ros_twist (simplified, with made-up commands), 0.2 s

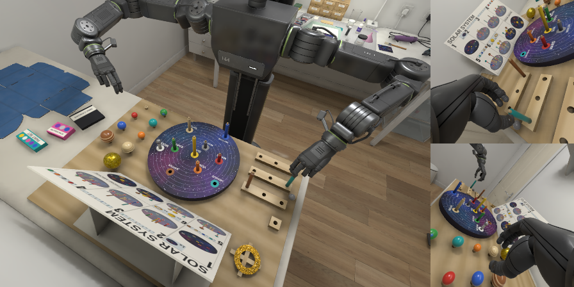R 453 -336 1012, 15 29 -95, 43 84 33, 30, tips 13 18 104, 20 60 105, 5 61 105, -8 34 55, -18 33 50. L 435 333 969, 3 -1 -100, -86 51 -3, 23, tips 13 -22 104, 20 -57 106, 5 -57 105, -8 -33 56, -18 -33 50. Base. Camera 847 221 1488, -57 -23 -79, -45 89 6

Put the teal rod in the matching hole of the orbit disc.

right_twist: {linear: {x: 0.000, y: 0.000, z: 0.000}, angular: {x: 0.00, y: 0.00, z: 0.00}}
right_gripper: {position: 0.030}
right_thumb: {thumb_x: 0.000, thumb_y: 0.000, thumb_z: 0.000}
right_index: {index_x: 0.000, index_y: 0.000, index_z: 0.000}
right_middle: {middle_x: 0.000, middle_y: 0.000, middle_z: 0.000}
right_ring: {ring_x: 0.000, ring_y: 0.000, ring_z: 0.000}
right_little: {little_x: 0.000, little_y: 0.000, little_z: 0.000}
left_twist: {linear: {x: 0.004, y: -0.003, z: -0.083}, angular: {x: 0.00, y: 0.00, z: 0.00}}
left_gripper: {position: 0.023}
left_thumb: {thumb_x: 0.000, thumb_y: 0.000, thumb_z: 0.000}
left_index: {index_x: 0.000, index_y: 0.000, index_z: 0.000}
left_middle: {middle_x: 0.000, middle_y: 0.000, middle_z: 0.000}
left_ring: {ring_x: 0.000, ring_y: 0.000, ring_z: 0.000}
left_little: {little_x: 0.000, little_y: 0.000, little_z: 0.000}
cmd_vel: {linear: {x: 0.000, y: 0.000}, angular: {z: 0.00}}
